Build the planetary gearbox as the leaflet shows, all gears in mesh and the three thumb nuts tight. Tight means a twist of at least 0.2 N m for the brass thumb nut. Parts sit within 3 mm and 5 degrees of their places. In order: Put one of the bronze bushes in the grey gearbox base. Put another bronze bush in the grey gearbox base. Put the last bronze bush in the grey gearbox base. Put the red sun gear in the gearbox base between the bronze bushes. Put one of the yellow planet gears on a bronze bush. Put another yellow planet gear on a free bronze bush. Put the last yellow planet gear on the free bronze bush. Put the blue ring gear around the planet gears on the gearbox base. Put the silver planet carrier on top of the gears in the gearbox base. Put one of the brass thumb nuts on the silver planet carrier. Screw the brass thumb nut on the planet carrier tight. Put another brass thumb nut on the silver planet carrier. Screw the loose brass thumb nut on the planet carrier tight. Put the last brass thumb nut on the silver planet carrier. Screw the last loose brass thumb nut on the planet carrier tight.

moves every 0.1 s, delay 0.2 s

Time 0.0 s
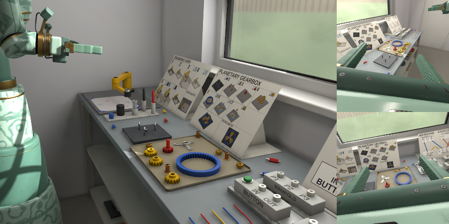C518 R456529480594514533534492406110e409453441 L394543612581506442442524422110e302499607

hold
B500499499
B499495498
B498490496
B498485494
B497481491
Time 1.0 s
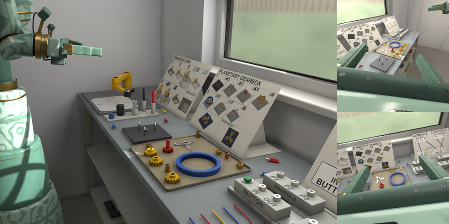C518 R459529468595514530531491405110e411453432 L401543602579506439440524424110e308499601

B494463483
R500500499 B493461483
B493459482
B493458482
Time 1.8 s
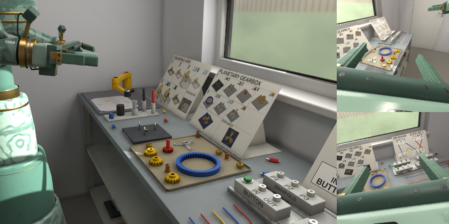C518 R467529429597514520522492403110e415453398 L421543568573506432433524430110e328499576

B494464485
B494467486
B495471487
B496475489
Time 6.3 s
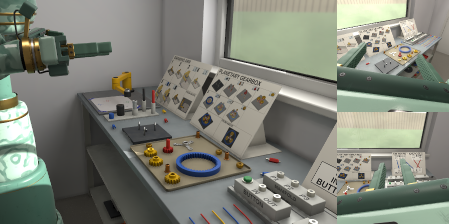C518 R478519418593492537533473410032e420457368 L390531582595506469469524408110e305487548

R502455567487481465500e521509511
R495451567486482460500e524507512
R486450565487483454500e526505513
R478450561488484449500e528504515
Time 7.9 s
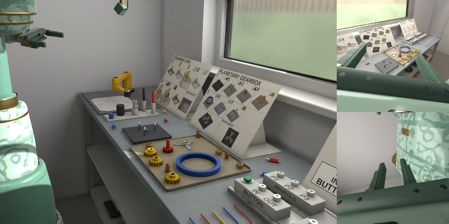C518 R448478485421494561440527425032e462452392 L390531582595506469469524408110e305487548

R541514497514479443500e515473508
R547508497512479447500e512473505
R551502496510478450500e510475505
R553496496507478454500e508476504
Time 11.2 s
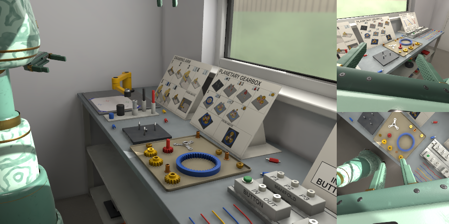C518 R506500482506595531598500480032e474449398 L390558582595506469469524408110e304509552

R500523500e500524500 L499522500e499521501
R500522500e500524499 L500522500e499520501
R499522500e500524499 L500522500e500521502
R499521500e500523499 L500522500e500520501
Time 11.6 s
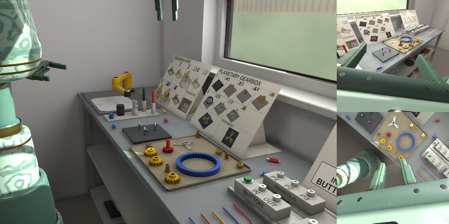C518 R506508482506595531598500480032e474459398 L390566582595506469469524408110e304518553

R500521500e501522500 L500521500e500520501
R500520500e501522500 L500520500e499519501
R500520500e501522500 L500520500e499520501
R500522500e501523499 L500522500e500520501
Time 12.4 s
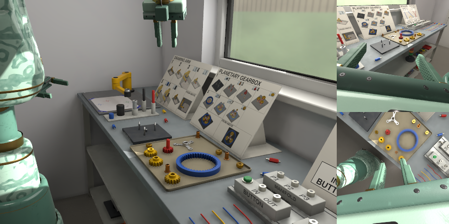C518 R506526482506595531598500480032e475478398 L390584582595506469469524408110e304535554

R500520500e501522500 L500520500e500519501
R500522500e501523500 L500522500e501520501
R500521500e501523499 L500521500e501520501
R500520500e502522499 L500520500e500519501
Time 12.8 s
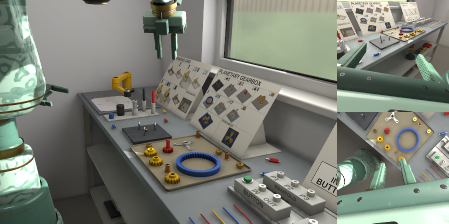C518 R506536482506595531598500480032e475487398 L390594582595507469469524408110e303543554

R499521500e502523499 L500521500e500519501
R499523500e502524499 L500522500e501520501
R500522500e502524499 L500522500e501520501
R500520500e502523499 L500520500e500519501
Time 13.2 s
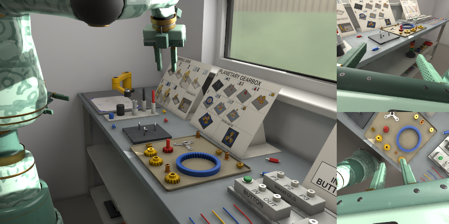C518 R506545482506595531598500480032e476497398 L390603582595506469469524408110e304551555

R500521499e502524499 L500522500e501520501
R500522500e502524499 L500522500e501520501
R500521500e502524500 L500521500e501519502
R500518500e502522500 L500518500e500517501
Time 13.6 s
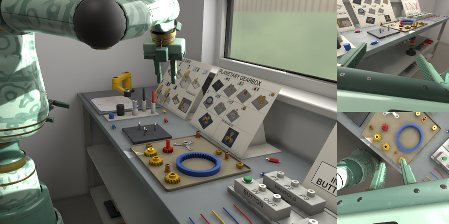C518 R506554482506595531598500480032e477507397 L390612582595507469469524408110e304560555

R499515500e502521499 L500515500e499516501
R499511500e502517500 L500512500e498513501
R500508500e501512500 L499508500e498508501
R500504500e500507500 L499504500e500504501
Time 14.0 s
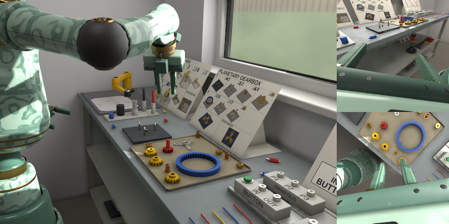C518 R506561482506595531598500480032e478516397 L390619582595506469469524408110e304567556

Le500501501
hold
hold
hold
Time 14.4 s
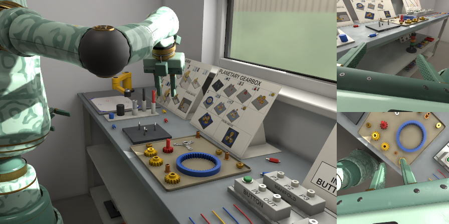C518 R506563482506595531598500480032e478520397 L390621582595506469469524408110e304569556

R500502500 L500502500
R500506500e500507500 L500506500e501505501
R500512500e501514500 L500511500e501510501
R500518500e502521500 L500517500e500515502
R501522500e503524499 L500522500e502518502
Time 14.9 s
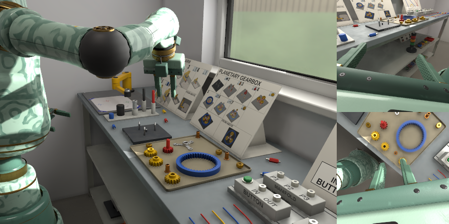C518 R506564482506595531598500480032e478521397 L390622582595506469469524408110e304570557

R500528500e503527499 L500527500e504521502
R500528500e503527499 L500527500e505522502
R500526500e503526500 L499526500e504521501
R500523500e503524500 L499523500e503520501
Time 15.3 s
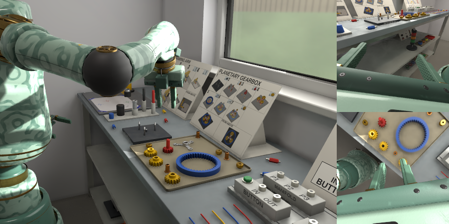C518 R506572482506595531598500480032e479530397 L390629582595507469469524408110e305577557

R500522500e504524500 L500522500e503519501
R500523500e504524500 L500522500e503519501
R500522500e504523500 L500522500499500501500e503519501
R499523500e504524500 L500522500e503519500
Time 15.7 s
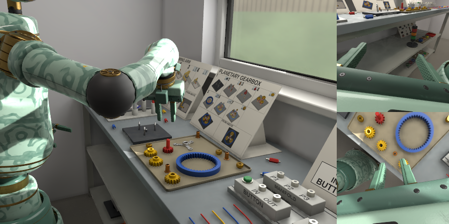C518 R506583482506595531598500480032e481541397 L390640582595507469469524408110e307586558

R499522500e504524500 L500522499500500500500e504520500
R500523500e504524500 L500523500e505521499
R500523500e504524500 L500524500e506522498
R500523500e504524500 L500523500e506522498
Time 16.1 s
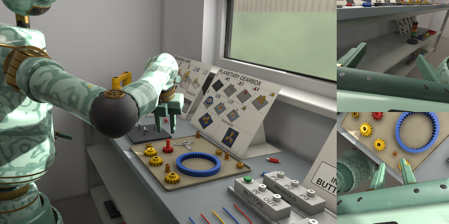C518 R506593482506595531598500480032e482551396 L390651582595507469469523408110e308594558

R500521500e504523500 L500521500e505520498
R499521499e504523499 L499521500e506520498
R499521499e503522499 L500521500e506520497
R499518500e504521499 L500519500e505519497
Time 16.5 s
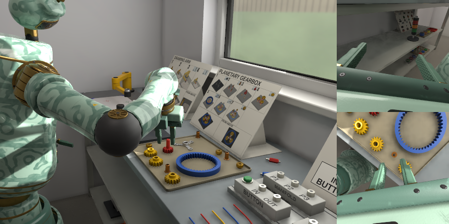C518 R506603482506595531598500480032e484561396 L390660582595507469469523408110e310603558

R499512500e504519500 L500514500e503516497
R499506500e502513500 L500507500e501509498
L500502499500500499500
hold
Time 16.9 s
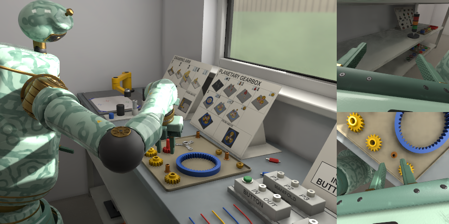C518 R506610482506595531598500480032e485570396 L390668582595507469469523408110e312611557

hold
hold
hold
R500503500500502500500
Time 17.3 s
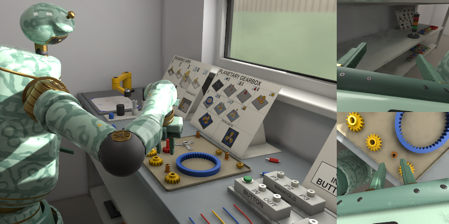C518 R506610482506595531598500480032e485571396 L390669582595506469469524408110e313612556

R500506501500505499500
R501510503500510499500
R501514505500513500500
R502517505501513500500
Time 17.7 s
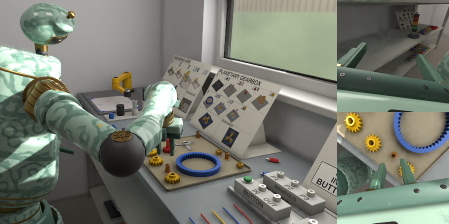C518 R506612482507595531597500477032e485571396 L390669582595506469469524408110e313612556

R502519505501511500500
R501521504500507500500
R501523504
R502519503
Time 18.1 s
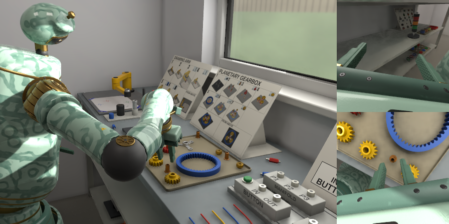C518 R507619484513595530592500460032e486575397 L390669582595506469469524408110e313612556

R501514502
R500507500
R500503500
R500500500
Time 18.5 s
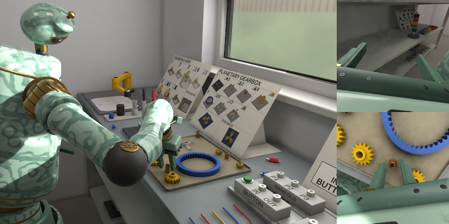C518 R507627486513595529591500458032e486578399 L390669582595506469469524408110e313612556

hold
R500499500500500500468
hold
hold
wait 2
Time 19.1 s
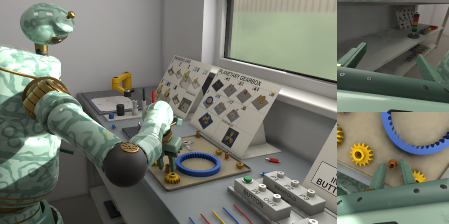C518 R507627486513595529591500458032e486579399 L390669582595506469469524408110e313612556

hold
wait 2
R499499500
R499492500
R500482500
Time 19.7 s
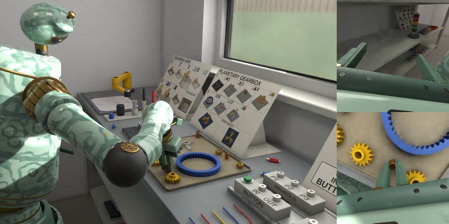C518 R507627486513595529591500458013e486579399 L390669582595506469469524408110e313612556

R500470500
R499461501
R496461509
R494467518
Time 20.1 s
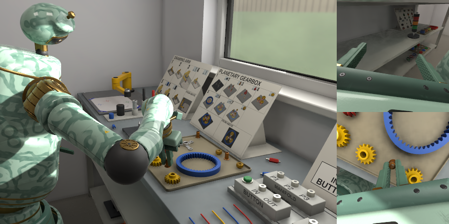C518 R507620486513595529591500458013e487577399 L390669582595506469469524408110e313612556

R493480521500500500500
R494492518
R496498510
hold
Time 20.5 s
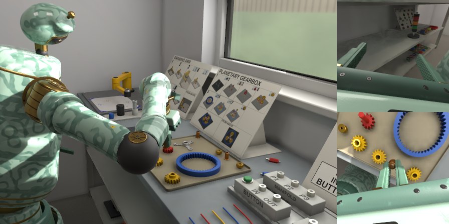C518 R505607492514595529591500458013e493575406 L390669582595506469469524408110e313612556

hold
hold
R497500510
R493500522500501500500
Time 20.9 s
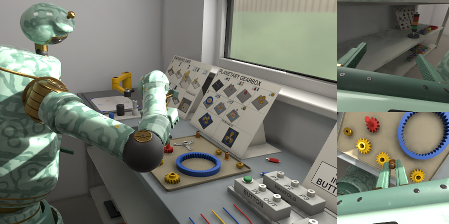C518 R504607494514595529591500458013e494575409 L390669582595506469469524408110e313612556

R488500537500502500500
R485500547500503500500
R482499554500503500500
R482499556501503500500
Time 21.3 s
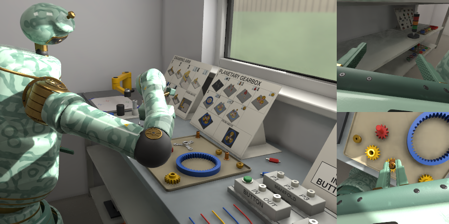C518 R501607505514595528590500456013e499577418 L390669582595506469469524408110e313612556

R481499556501503500500e512492560
R482499555501503500500e508483557
R482499556e504480557
R482499556501502500500e499482556
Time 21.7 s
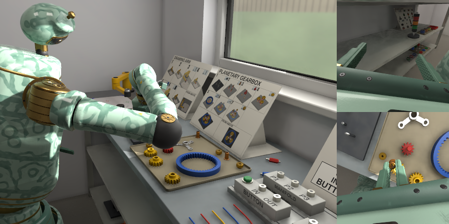C518 R493607528515595527588500452013e506577444 L390669582595506469469524408110e313612556

R482499554501503500500e494482554
R483500550501503500500e490487550
R488503537e490496536
R493506524501501500500e493500521
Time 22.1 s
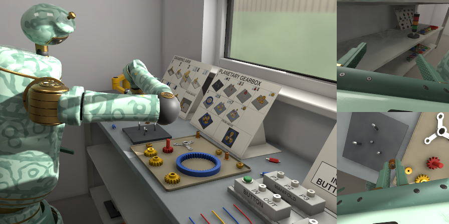C518 R485607551516595527586499449013e505569468 L390669582595506469469524408110e313612556

R497505511e497499508 L500499500
hold
hold
hold
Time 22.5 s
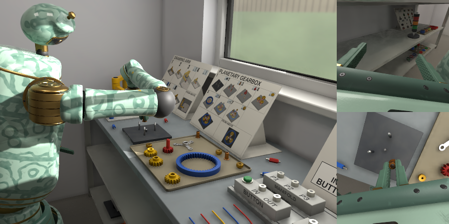C518 R482609560517595527585500447013e502567479 L390669582595506469469524408110e313612556

hold
R499505500
R499511500
R499514500
R499512500e500504499
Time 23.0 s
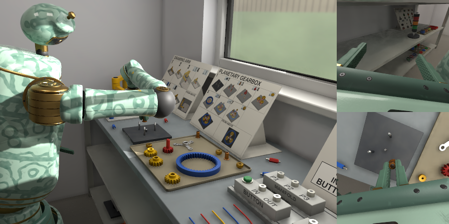C518 R482610559517595527585500447013e502567479 L390669582595506469469524408110e313612556

R499511500e500501499
R500510500e500500498
R500512500e500504498
R500513500
